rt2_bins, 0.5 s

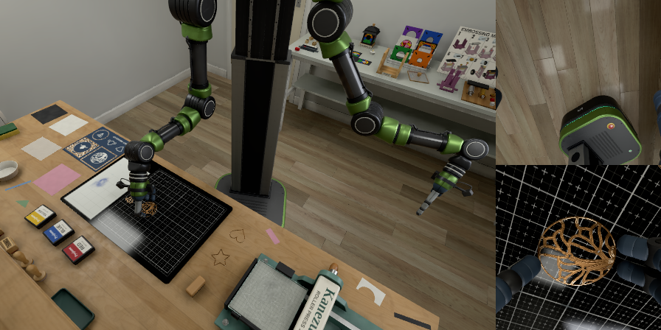R 484 -343 20, 0 0 -100, -100 -8 0, 61, tips 0 -40 138, 12 39 139, -12 39 139. L 311 716 87, 1 1 -100, 76 -64 0, 126, tips 0 75 145, 12 -74 147, -12 -74 147. Base. Camera 1044 95 898, -70 -8 -71, -15 99 4

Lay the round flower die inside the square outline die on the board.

0 128 128 123 128 128 128 131 128 128 128 128 128 128 128 128 128 128 128 128 128 128 128 0 128 128 128 128 128 128 128 128 128 128 128 128
